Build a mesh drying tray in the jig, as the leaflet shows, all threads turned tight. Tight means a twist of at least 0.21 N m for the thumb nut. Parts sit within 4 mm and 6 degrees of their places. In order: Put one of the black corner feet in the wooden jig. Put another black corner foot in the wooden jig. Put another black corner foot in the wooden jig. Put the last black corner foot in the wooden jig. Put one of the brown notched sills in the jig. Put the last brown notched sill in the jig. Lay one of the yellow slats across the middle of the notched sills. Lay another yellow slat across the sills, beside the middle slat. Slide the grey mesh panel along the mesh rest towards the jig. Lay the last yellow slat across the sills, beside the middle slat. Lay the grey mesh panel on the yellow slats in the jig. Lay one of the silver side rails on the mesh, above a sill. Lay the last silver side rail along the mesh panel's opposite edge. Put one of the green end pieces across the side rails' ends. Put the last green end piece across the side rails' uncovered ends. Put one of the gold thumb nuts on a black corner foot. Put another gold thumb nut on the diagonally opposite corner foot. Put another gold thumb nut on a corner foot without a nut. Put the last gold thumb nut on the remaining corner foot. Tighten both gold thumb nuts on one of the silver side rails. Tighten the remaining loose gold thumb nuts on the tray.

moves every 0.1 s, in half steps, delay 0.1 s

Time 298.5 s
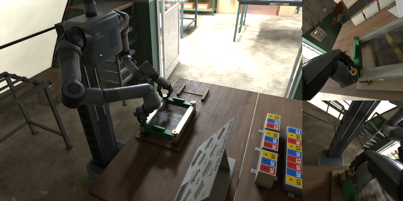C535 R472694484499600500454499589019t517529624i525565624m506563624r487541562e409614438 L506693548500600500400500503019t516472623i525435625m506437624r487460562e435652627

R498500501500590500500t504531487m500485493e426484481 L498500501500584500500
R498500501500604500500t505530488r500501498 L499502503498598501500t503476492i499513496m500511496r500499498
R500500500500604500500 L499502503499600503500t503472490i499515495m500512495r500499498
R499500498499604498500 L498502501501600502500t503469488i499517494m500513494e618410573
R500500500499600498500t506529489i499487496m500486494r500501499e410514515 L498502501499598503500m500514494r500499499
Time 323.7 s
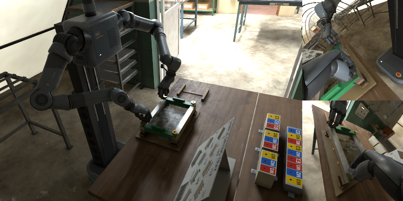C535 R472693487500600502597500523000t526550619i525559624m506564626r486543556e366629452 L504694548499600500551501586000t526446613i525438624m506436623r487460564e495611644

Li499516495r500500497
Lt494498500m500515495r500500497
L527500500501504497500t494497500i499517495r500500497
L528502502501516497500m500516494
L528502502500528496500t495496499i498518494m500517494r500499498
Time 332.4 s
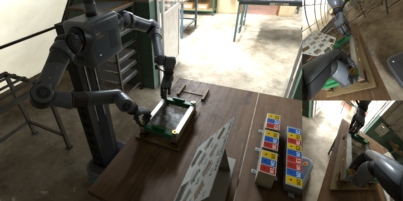C535 R472695484500600500578500562019t516529623i525564624m506565624r487541558e376615439 L506694548500600500522500597020t517470623i525435624m506431625r487459558e488613650

R502500499500530500500 L502500499500528500500
R502500499500530500500 L502498499502528499500e522492482
R501500497500530500500 L502498499502530499500
R501500497498524501500 L502500499500524500500
Rt507530488m500483492r500501499
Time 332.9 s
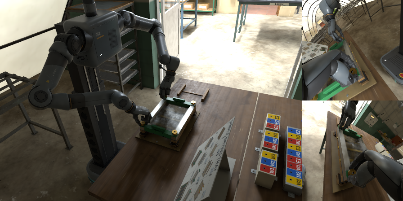C535 R471694485500600501592500540018t515530623i525563624m506566625r487542557e368623445 L506694549500600500546500589018t519469623i525435624m506434624r487458557e494611646

L502498499t499474489i499514495m500514494r500499499
hold
hold
R501500497500514500500 L501498497500512500500
R500500496500524500500 L501500497500522500500
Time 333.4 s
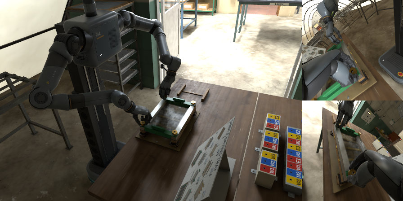C535 R472694485500600500594500535018t516530623i525563624m506566625r486543556e367624447 L506694549500600500550500586018t520469623i525434624m506434624r486457556e494611645

R500500496500518500500 L500500500500524500500
L500498500500522500500
L499498498503516501500
Lt498475490i499516495
L497498499500502500500
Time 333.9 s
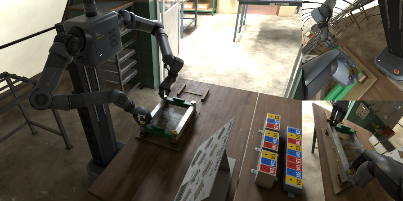C535 R472694485500600500597500524018t516530623i525563624m506566624r486543556e365628451 L507694548500600500565500576018t519468622i525433624m506435624r486457556e497612641

hold
R500500496500502500500 L498500501500502500500
R500500496500508500500 L497500499500510500500
R500500496500516500500 L497498499500518500500
R500500496498518501500
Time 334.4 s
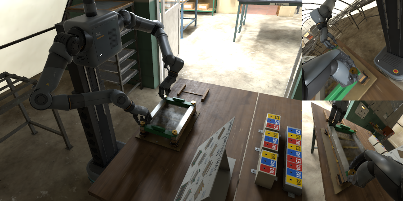C535 R472694485500600501598500522018t516530623i525563624m506566624r486543556e364629452 L507694548500600500567500574018t519469623i525433624m506435624r486457556e497612641

R500500496497518499500
R498500496 Lt497474490m500512495
R498500496500504500500
hold
hold
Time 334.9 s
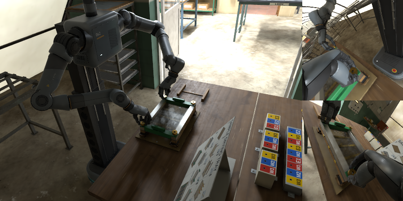C535 R472694485500600500599500511018t515530623i525564624m506565624r486543556e362632457 L507694548500600500570500571018t519469623i525433624m506435624r486457556e497613640

R498500496500510500500
R498500496500518500500t508530488m500484493
R498500496498520501500
R498500496498520501500
hold
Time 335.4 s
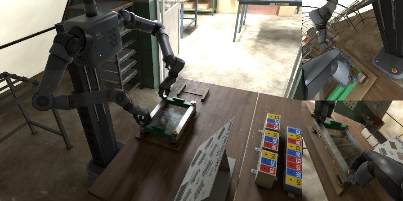C535 R472694485500600500600500501018t516530623i525564624m506565624r486543556e361635461 L507694548500600500570500571018t518469623i525433624m506435624r486457556e497613640

R499500498500504500500
R499500498500502500500
hold
R497500499500502500500 Lt497474489
R497500499500512500500
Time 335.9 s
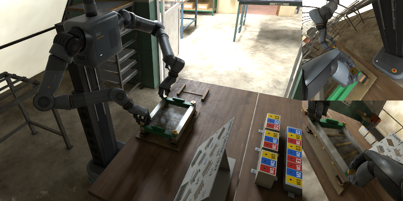C535 R472694485500600500600500495018t516530623i525564624m506565624r486543556e361637463 L507694548500600500570500571018t518469623i525433624m506435624r486457556e497613640

R498500496498520501500
R496500497498516501500 L498500501500504500500
hold
hold
R497500499500510500500
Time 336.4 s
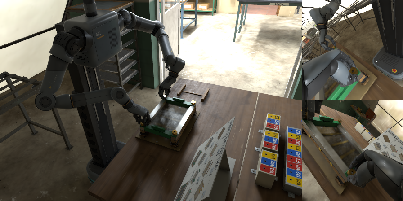C535 R472694485500600500599500485018t516530623i525564624m506565624r486543556e360640467 L507694548500600500571500571018t517469623i525433624m506435624r486457556e497613640

R497500499500518500500
R496500497500514500500
hold
hold
Rt504516495i499493498m500492497 L497498499t498487496i500509498m500506498
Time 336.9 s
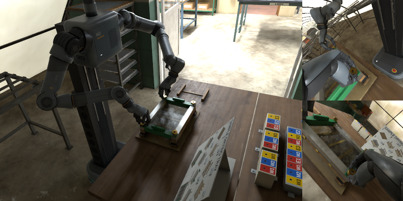C535 R472694485501600500597499477018t516530623i525565624m506565624r486543556e360641471 L507694548500600500571500571018t517469623i525433624m506435624r486457556e497613640

Rt499500500i500499500m500499500 Lt500499500i500501500m500501500
R497498499t500499500i500501500m500501500 L498496501t500501500i500499500m500499500
R497496499t500499500i500501500m500501500 L498496501t500501500i500498500m500498500
Rt501498500i500501500m500502500 L498494501t499501500i500498500m500498500
R498496501t500498500i500502500m500502500 Lt499502500i500498500m500498500
R500490500t501491500i501508500m500508500r500498504 L500490500t499509500i501494500m500493500r500501504
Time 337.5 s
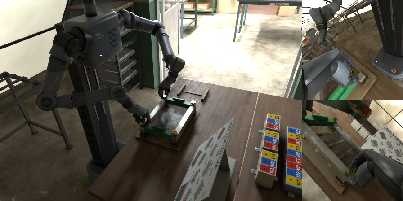C535 R472694484501600500597499476024t516527623i525568625m506568625r486543556e360642471 L506693548500600500571500570024t518472623i526430625m506432625r486457556e498612640

R499486498t501492500i501509499r500499505 L502484499t499510500i500496500m500493500r500501505
R496478491500494500500i501506500m500504500r500499505 L502472499t500507500m500496500r500501505
R489472483501486502500i500500501r500499505 L500462500t500502500r500501505
R481476465501478502500i500498500r500499505 L499464498r500501505
R474486448500470500500r500499504 L499474498r500501504
